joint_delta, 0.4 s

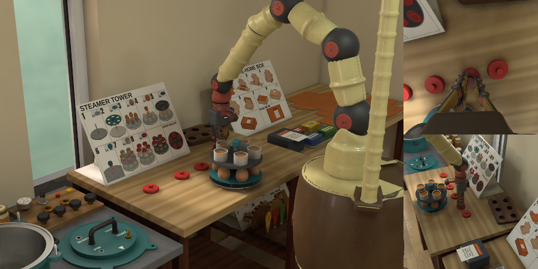R joints 29 17 36 91 0 36 10, 511 -266 32, 0 1 -100, -64 -77 0, 15. Torso joints 226. Base. Camera 75 1824 928, 22 -91 -36, -97 -24 0

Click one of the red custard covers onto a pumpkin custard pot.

R500500500500501500499492 B500500500
